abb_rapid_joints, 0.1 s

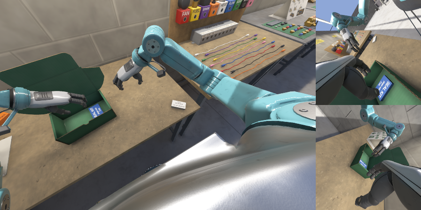R joints 61 29 -41 109 65 -82 -31, 516 -86 173, 30 -4 -95, 13 99 0, 69, tips 15 5 125, 21 89 125, 4 88 125. L joints 48 28 -19 100 73 -93 -55, 522 163 145, 21 -8 -97, -3 100 -9, 52, tips 15 -14 124, 21 -80 125, 4 -80 125. Torso joints 260. Base. Head -28 56. Camera 151 -33 522, 49 -26 -83, -47 -88 0
T_ROB_R: MoveAbsJ [60.9,29.5,-41.5,109.5,64.7,-82.4,-30.8], vmax, fine, tool0;
T_ROB_R: g_MoveTo 68.9;
T_ROB_R: Set_thumb [15.2,4.6,124.5];
T_ROB_R: Set_index [21.3,88.6,125.2];
T_ROB_R: Set_middle [4.0,88.5,125.4];
T_ROB_L: MoveAbsJ [48.3,27.6,-18.8,99.6,73.2,-92.9,-54.6], vmax, fine, tool0;
T_ROB_L: g_MoveTo 51.5;
T_ROB_L: Set_thumb [15.1,-13.8,124.3];
T_ROB_L: Set_index [21.0,-80.4,125.1];
T_ROB_L: Set_middle [4.2,-80.2,125.3];
Set_torso [259.7];
Set_base [0.0,0.0,0.0];
Set_head [-28.0,56.1];

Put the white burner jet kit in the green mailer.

T_ROB_R: MoveAbsJ [60.9,29.5,-41.5,109.5,64.7,-82.4,-30.7], vmax, fine, tool0;
T_ROB_R: g_MoveTo 68.8;
T_ROB_R: Set_thumb [15.3,5.4,124.5];
T_ROB_R: Set_index [21.3,88.0,125.1];
T_ROB_R: Set_middle [4.0,88.7,125.4];
T_ROB_L: MoveAbsJ [48.2,27.7,-18.7,99.8,73.2,-92.8,-54.5], vmax, fine, tool0;
T_ROB_L: g_MoveTo 51.9;
T_ROB_L: Set_thumb [15.3,-13.8,124.3];
T_ROB_L: Set_index [21.0,-80.6,125.1];
T_ROB_L: Set_middle [4.2,-80.0,125.3];
Set_base [-23.0,-16.3,-6.8];
